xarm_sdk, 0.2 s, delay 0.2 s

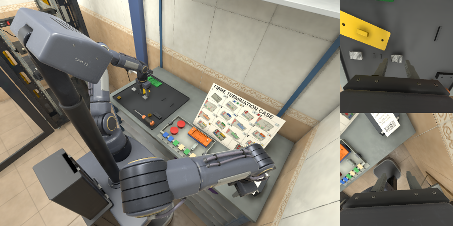R 243 -399 253, 0 0 -100, -50 -86 0, 56. L 474 396 51, -1 -2 -100, 2 -100 2, 48. Base. Camera -74 -364 902, 48 44 -76, 69 -72 2
right.set_servo_cartesian([242.8, -399.3, 253.3, -179.7, -0.1, -30.1])
right.set_gripper_position(431)
left.set_servo_cartesian([474.3, 395.6, 51.4, 179.1, 0.5, 1.3])
left.set_gripper_position(372)
base.move(0.0, 0.0, 0.0)

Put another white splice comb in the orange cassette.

right.set_servo_cartesian([242.7, -399.7, 253.2, -179.7, -0.1, -30.2])
left.set_servo_cartesian([473.8, 395.2, 47.3, 179.3, 0.4, 1.2])
